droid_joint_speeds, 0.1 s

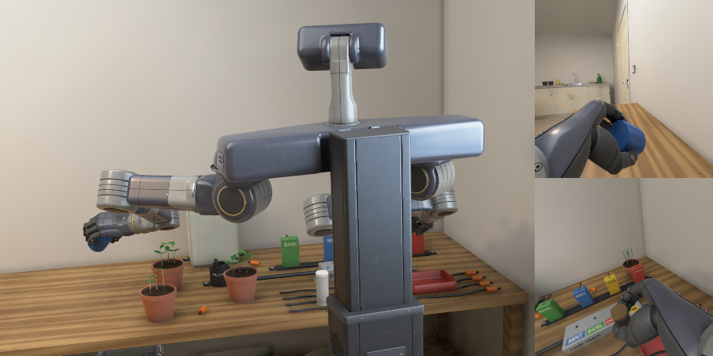R joints -37 64 113 131 2 -100 -32, 422 -279 155, 51 55 -66, 73 -69 0, 27, tips 15 25 124, 24 65 125, 6 67 125, -10 43 55, -22 42 51. L joints 52 88 -116 76 14 -75 152, 640 502 173, 67 35 -66, 1 -89 -45, 47, tips 15 -17 124, 21 -78 125, 4 -79 125, -13 -71 121, -28 -73 109. Torso joints 615. Base. Camera -1425 520 754, 95 -23 -21, -25 -97 -5

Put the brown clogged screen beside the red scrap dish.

[0.66, -0.33, 0.19, 0.10, 0.35, -0.45, -0.12, 0.88, 0.000, 0.000, 0.000, 0.000, 0.000, 0.000, 0.000, 0.000, 0.000, 0.000, 0.000, 0.000, 0.000, 0.000, 0.000, 0.00, 0.00, 0.00, 0.00, 0.00, 0.01, 0.00, 0.67, 0.000, 0.000, 0.000, 0.000, 0.000, 0.000, 0.000, 0.000, 0.000, 0.000, 0.000, 0.000, 0.000, 0.000, 0.000, 0.000, 0.000, 0.000, 0.00]
